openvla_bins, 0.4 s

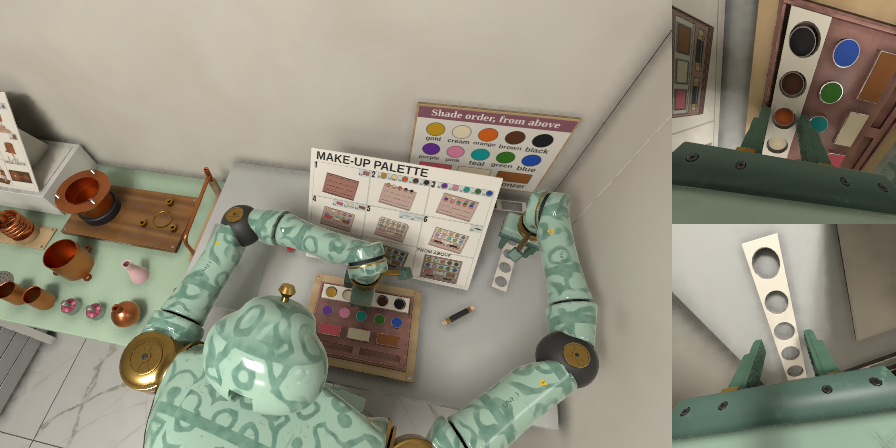R 446 60 977, 9 42 90, -90 -36 26, 50. L 70 175 943, 6 51 86, -21 85 -48, 35. Base. Camera 935, -5 -52 -86

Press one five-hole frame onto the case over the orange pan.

129 135 141 129 129 125 116 128 134 138 128 128 128 61 128 128 128
